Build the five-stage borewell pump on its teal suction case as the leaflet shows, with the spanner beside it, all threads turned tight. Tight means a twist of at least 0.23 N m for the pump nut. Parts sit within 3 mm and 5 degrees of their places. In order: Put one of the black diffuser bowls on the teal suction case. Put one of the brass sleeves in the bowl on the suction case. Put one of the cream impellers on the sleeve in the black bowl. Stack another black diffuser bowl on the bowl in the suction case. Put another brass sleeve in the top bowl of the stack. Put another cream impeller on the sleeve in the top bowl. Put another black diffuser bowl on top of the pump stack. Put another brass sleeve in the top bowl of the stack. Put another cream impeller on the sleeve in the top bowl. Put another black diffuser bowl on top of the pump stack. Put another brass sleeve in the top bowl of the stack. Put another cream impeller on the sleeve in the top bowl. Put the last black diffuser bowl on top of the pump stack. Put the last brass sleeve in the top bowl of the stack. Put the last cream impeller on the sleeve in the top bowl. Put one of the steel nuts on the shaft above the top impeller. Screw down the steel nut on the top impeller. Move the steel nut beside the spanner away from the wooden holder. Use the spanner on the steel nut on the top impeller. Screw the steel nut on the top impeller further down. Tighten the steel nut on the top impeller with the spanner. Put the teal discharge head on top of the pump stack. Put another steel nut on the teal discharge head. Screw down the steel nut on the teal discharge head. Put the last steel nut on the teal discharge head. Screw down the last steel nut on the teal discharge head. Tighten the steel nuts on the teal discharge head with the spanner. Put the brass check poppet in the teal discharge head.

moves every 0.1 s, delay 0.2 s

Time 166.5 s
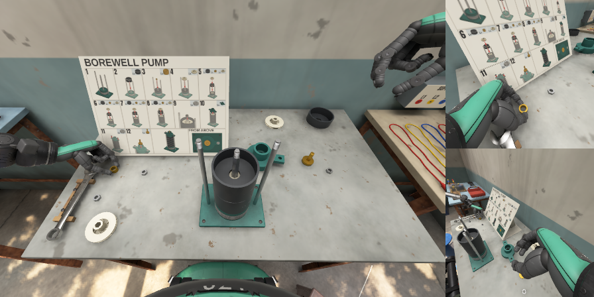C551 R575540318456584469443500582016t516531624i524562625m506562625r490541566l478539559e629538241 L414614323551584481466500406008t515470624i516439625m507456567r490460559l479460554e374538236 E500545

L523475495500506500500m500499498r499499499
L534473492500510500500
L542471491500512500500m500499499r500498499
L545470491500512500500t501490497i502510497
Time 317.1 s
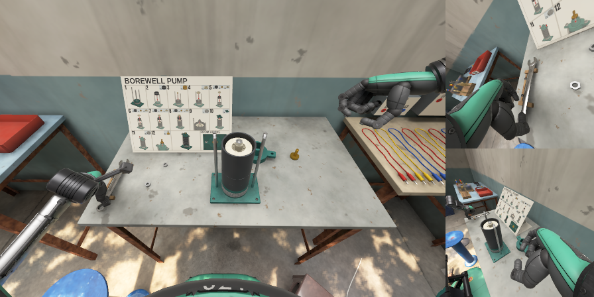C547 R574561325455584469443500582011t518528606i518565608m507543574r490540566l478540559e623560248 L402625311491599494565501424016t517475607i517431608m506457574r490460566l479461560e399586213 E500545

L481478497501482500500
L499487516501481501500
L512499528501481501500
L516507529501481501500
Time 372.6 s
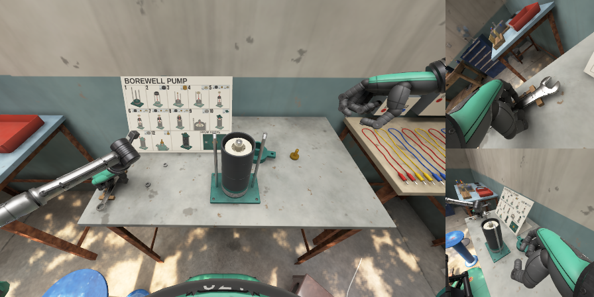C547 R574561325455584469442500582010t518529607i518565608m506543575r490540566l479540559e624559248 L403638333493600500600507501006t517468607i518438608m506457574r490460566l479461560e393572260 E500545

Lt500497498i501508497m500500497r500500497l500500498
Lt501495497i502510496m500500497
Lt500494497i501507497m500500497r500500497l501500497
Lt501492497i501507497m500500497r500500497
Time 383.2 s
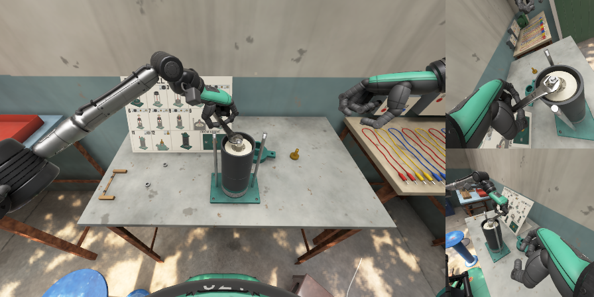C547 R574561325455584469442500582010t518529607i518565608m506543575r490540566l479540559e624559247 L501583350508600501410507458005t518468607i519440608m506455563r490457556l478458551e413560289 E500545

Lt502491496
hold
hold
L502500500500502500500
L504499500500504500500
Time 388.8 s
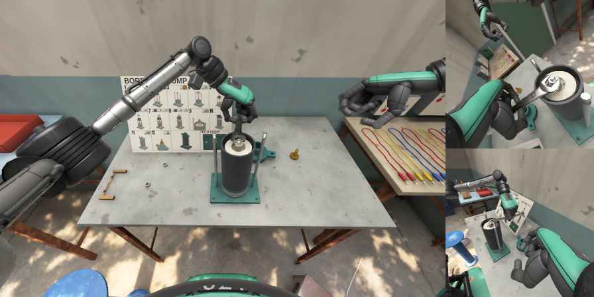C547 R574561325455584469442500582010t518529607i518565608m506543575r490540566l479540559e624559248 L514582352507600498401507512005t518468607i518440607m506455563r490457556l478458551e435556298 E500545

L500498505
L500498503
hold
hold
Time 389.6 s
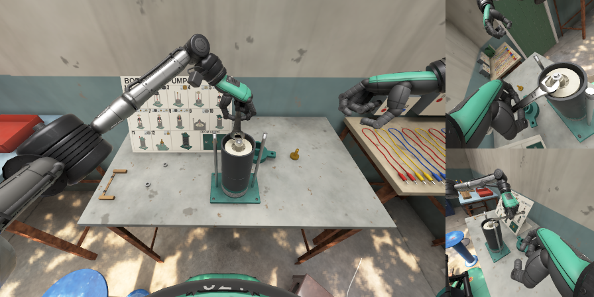C547 R574561325455584469442500582010t518529607i518565608m506543575r490540566l479540559e624559247 L513582355507600498401507511005t518468607i518440607m506455563r490457556l478458551e436555299 E500545

L492483509500495500500
L484486508500490500500
L476491506501485500500i501507497
L470499505501482500500t501493497
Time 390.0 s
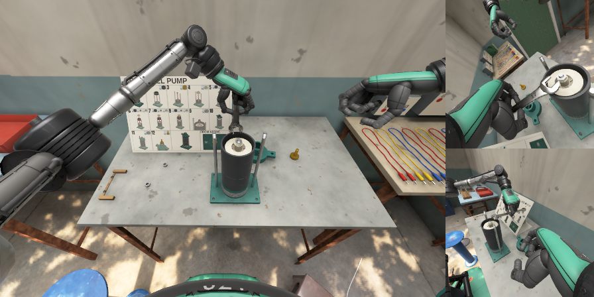C547 R574561325455584469442500582010t518529607i518565608m506543575r490540566l479540559e623559247 L510577358507600498400507504005t518468607i518440608m506455563r490457556l478458551e434553299 E500545

L468503504501480500500
L468503504500480500500e465505486
L468502503500480500500
L468503503500480500500
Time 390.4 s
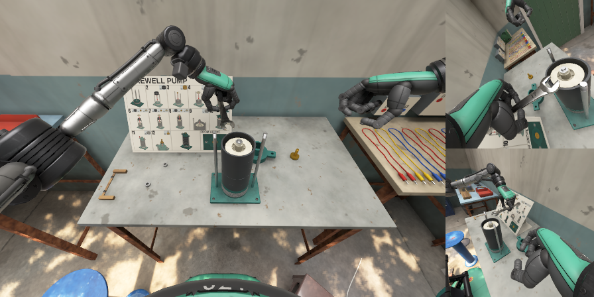C547 R574561325455584469442500582010t518529607i518565608m506543575r490540566l479540559e624559247 L499577360507600501402507481005t518468607i518440608m506455563r490457556l478458551e425555296 E500545

L469503503500480501500
L469504503500480501500
L470504503501480500500
L470506503501479500500
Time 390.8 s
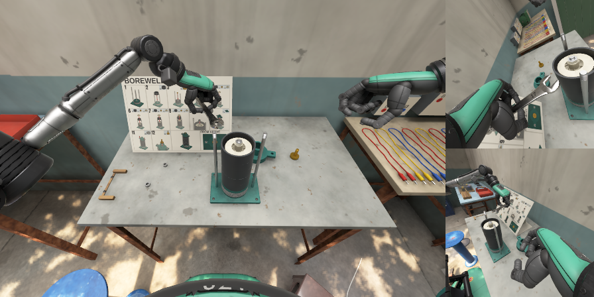C547 R574561325455584469442500582010t518529607i518565608m506543575r490540566l479540559e624559248 L486578361506600503411507454005t518468607i518440608m506455563r490457556l478458551e412557290 E500545

L471506502501479501500
L472508501500480501500
L472509500500480500500
L472510500500480500500
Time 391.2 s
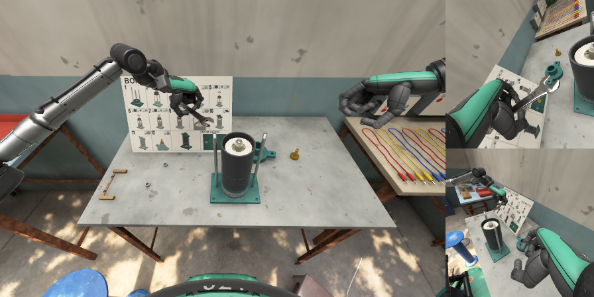C547 R574561325455584469442500582010t518529607i518565608m506543575r490540566l479540559e624559247 L474581362504600506428507431005t518468607i518440608m506455563r490457556l478458551e403558283 E500545

L473510500500480500500
L474512499500480500500
L475513498500480500500
L475514498500480500500
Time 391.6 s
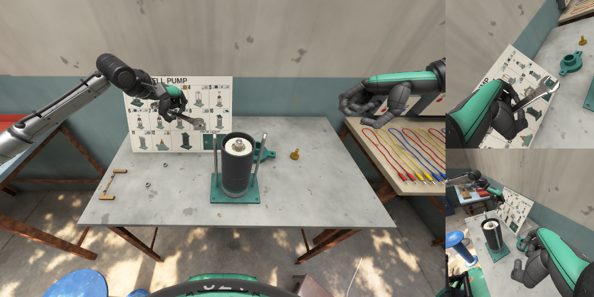C547 R574561325455584469442500582010t518529607i518565608m506543575r490540566l479540559e624559248 L463585363503600507451508413005t518468607i518440608m506455563r490457556l478458551e396558276 E500545

L476515498500479500500
L476517497500479500500e492500489
L477517496500480500500
L477517495500480500500
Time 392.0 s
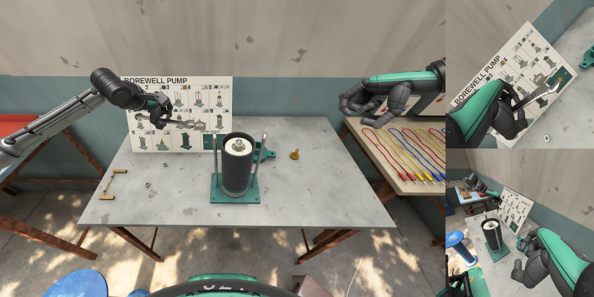C547 R574561325455584469442500582010t518529607i518565608m506543575r490540566l479540559e624559247 L451593362502600508482508402005t518468607i518440608m506455563r490457556l478458551e391560270 E500545

L478517494500480500500
L478518493500479500500
L479517493500479500500
L478517492499480500500
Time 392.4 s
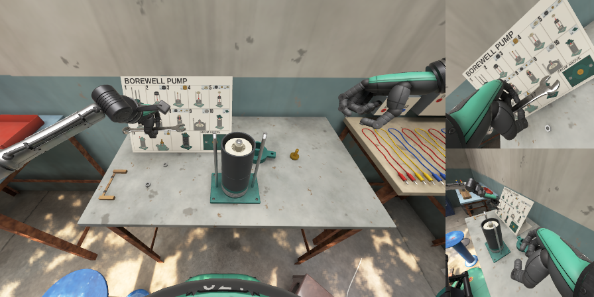C547 R574561325455584469442500582010t518529607i518565608m506543575r490540566l479540559e624559247 L443599360500600508506508401005t518468607i518440608m506455563r490457556l478458551e390560267 E500545

L479516491499480500500
L479515490500480500500
L481515490500479500500
L481514489500479500500
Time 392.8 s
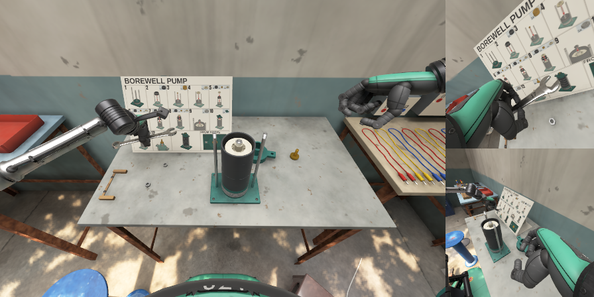C547 R574561325455584469442500582010t518529607i518565608m506543575r490540566l479540559e624559247 L434606356499600507535507407005t518468607i518440608m506455563r490457556l478458551e389563264 E500545

L482513489500480500500
L482513488500480500500
L482513488500480500500e501503499
L482513487500480500500
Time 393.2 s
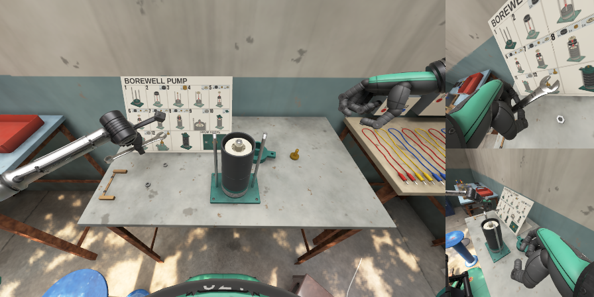C547 R574561325455584469442500582010t518529607i518565608m506543575r490540566l479540559e624559247 L426613351497600507563507423005t518468607i518440608m506455563r490457556l478458551e389566261 E500545

L482512487500480501500
L483513486499479501500
L483513485499479500500
L482512485500480500500
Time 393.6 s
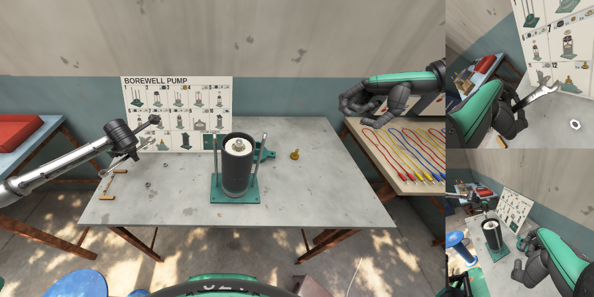C547 R574561325455584469442500582010t518529607i518565608m506543575r490540566l479540559e624559247 L419618347495600506580508441005t518468607i518440608m506455563r490457556l478458551e389567261 E500545

L482512485500480500500
L482512486500480500500
L482513486500480500500
L483513486500480500500t499493496
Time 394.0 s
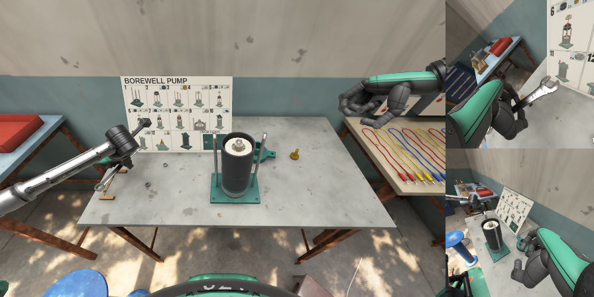C547 R574561325455584469442500582010t518529607i518565608m506543575r490540566l479540559e624559248 L412623341494600505594507466005t518468607i518440608m506455563r490457556l478458551e390570259 E500545

L485513487500481500500e503505500
L488514489500483500500e504505501
L492515493500489500500e503504501
L495515495
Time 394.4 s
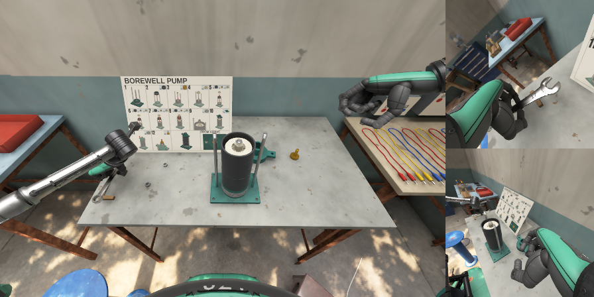C547 R574561325455584469442500582010t518529607i518565608m506543575r490540566l479540559e624559247 L405629335494600503600507493005t517467606i518440608m506455563r490457556l478458551e391572258 E500545

L498512498
L499507499t501494497
L500503500
hold
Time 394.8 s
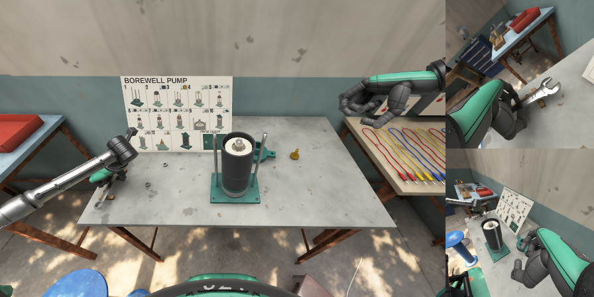C547 R574561325455584469442500582010t518529607i518565608m506543575r490540566l479540559e624559247 L403634334494600503600506500005t517467606i518440608m506455563r490457556l478458551e392573258 E500545

L501500500
hold
hold
hold
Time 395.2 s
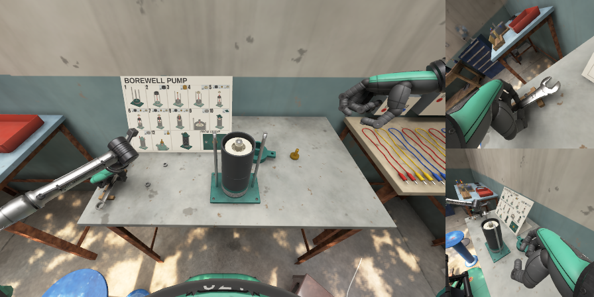C547 R574561325455584469442500582010t518529607i518565608m506543575r490540566l479540559e624559248 L403635334494600503600506500005t517467606i518440608m506455563r490457556l478458551e393574258 E500545

L500500500
L500503500
L500505500
L500505499
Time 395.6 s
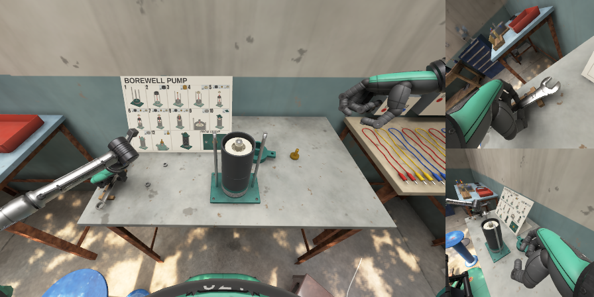C547 R574561325455584469442500582010t518529607i518565608m506543575r490540566l479540559e624559248 L403636334494600503600506500005t517467606i518440608m506455563r490457556l478458551e393574258 E500545

L500504500
L500505500
L500505500
L500499499
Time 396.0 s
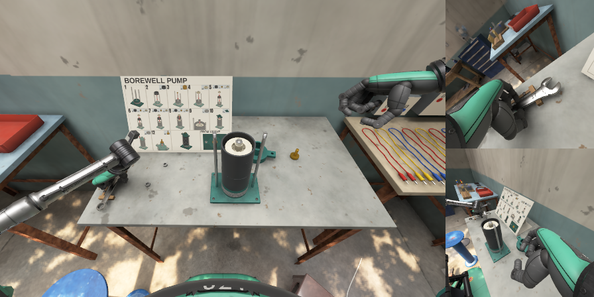C547 R574561325455584469442500582010t518529607i518565608m506543575r490540566l479540559e624559248 L403637334494600503600506500005t517467606i518440608m506455563r490457556l478458551e393575258 E500545

hold
Lt501496499i501504498
hold
Lt500496500
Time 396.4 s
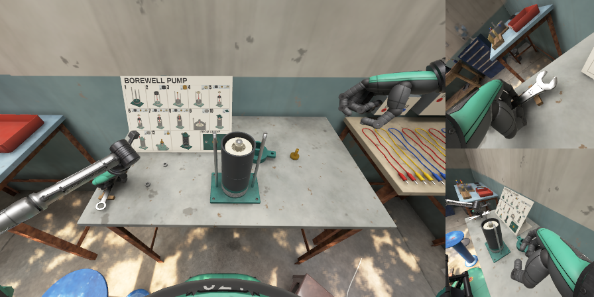C547 R574561325455584469442500582010t518529607i518565608m506543575r490540566l479540559e624559247 L403638333494600503600506500000t518463604i519446606m506455562r490457556l478458551e393575258 E500545

Lt500496499i500504499
Lt500497499i500503499m500500501
Lt499504502i499495501m500502503r500502502l501501503
Lt499511502i498487502m500501508r500503507l501502507
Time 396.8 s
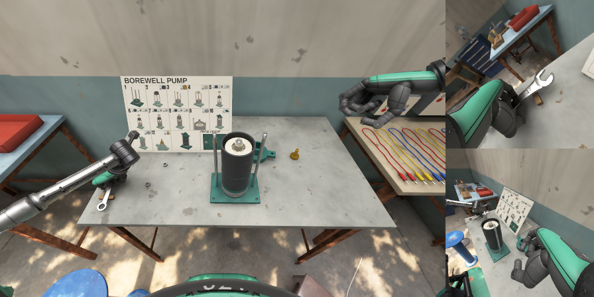C547 R574561325455584469442500582010t518529607i518565608m506543575r490540566l479540559e624559248 L403638334494600503600506500000t518460604i519448606m506455562r490457556l478458551e393575258 E500545

Lt499514502i498484502m500501506r500502509l500501505
Lt499511502i498487501m500500504r500501507l500501503
Lt500506500i499492499m500500503l500500502
Lm500500504
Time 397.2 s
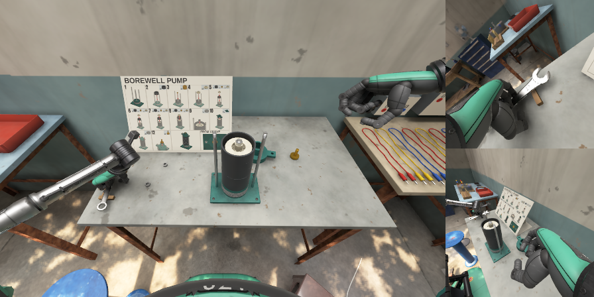C547 R574561325455584469442500582010t518529607i518565608m506543575r490540566l479540559e624559248 L403638334494600503600506500012t517472607i517433609m506456569r490460564l478460557e393575258 E500545

Lm500500505l500500502
Lm500500505
Li501502499m500500504
hold
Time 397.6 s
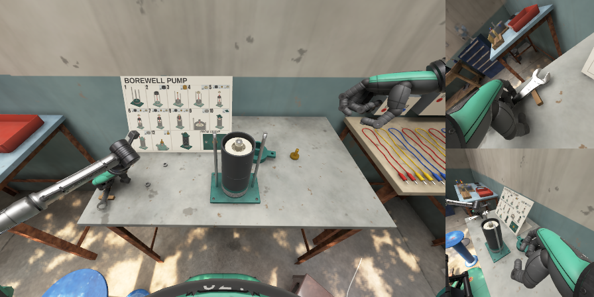C547 R574561325455584469442500582010t518529607i518565608m506543575r490540566l479540559e624559248 L403637334494600503600506500019t517476606i516427608m506457575r490460566l478461559e393575258 E500545

Li500503499m500500499
Li500502500m500500498
Li500502501m500500498
hold
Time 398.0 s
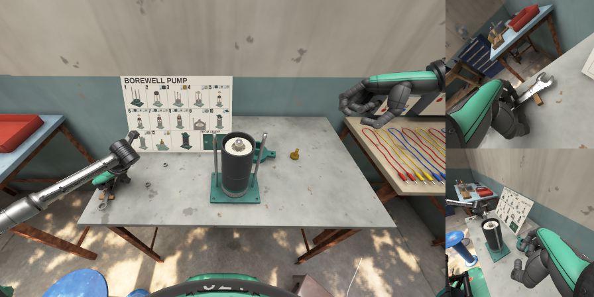C547 R574561325455584469442500582010t518529607i518565608m506543575r490540566l479540559e624559248 L403637334494600503600506500018t517476606i517429607m506456576r490460566l478461559e393575258 E500545

Lm500500499
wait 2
Ri500501501
Rt500496506i499506508m499500506
Rt500484515i499519516m499507525
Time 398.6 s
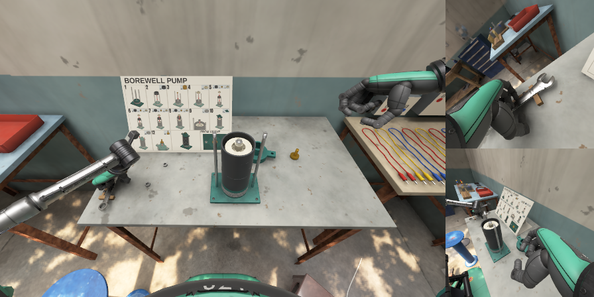C547 R574561325455584469442500582010t518529607i518565608m506543575r490540566l479540559e624559248 L403637334494600503600506500017t517476606i517430608m506456574r490460566l478461559e393575258 E500545

Rt499470516i503532515m499532544
Rt499466509i503530506m502556541
Ri504515500m502554524
Rt498488499i503507499m500533505
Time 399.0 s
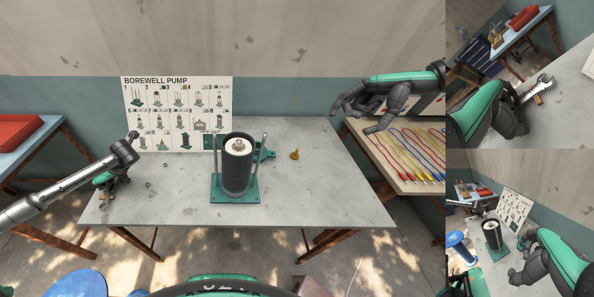C547 R574561325455584469442500582057t517505624i520596625m506559613r490540566l479540559e624559248 L403637334494600503600506500017t517476606i517430608m506456574r490460566l478461559e393575258 E500545

Ri503503500m500513499
hold
R498501502t500504501i501492501m500496499 L499499500
R492506508501500499500t500510501i500488501m500490500 L495496500
